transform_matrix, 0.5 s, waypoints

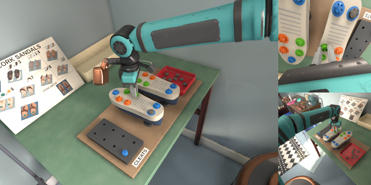R 726 293 121, 0 0 -100, -63 78 0, 19. Camera 280 603 610, 59 -44 -67, -67 -74 -10
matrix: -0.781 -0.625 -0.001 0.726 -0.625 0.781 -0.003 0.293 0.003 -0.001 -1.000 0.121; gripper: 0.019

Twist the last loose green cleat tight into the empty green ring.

matrix: -0.852 0.523 -0.003 0.726 0.523 0.852 0.000 0.292 0.003 -0.002 -1.000 0.119; gripper: 0.000
